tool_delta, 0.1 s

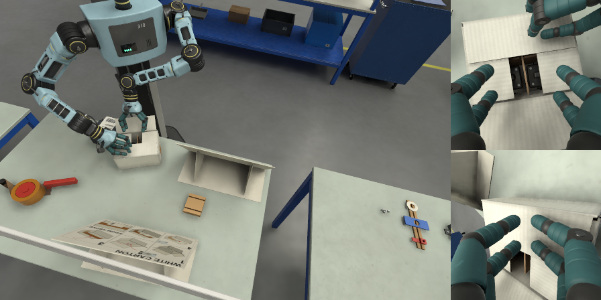R -393 911 624, 63 78 0, -77 62 -17, 11, tips 19 -14 131, 19 14 131, -19 14 131, -19 -14 131. L -374 880 728, 2 86 -51, -100 0 -3, 72, tips 19 43 131, 19 -45 131, -19 -45 131, -19 44 131. Base. Camera 1835, 6 81 58, 100 -8 0

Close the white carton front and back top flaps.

R501502501500500500501t500500500i500500500m500510502r500500500 L454511438497482505479t500489500i500512500m500512500r500488500 B500500500
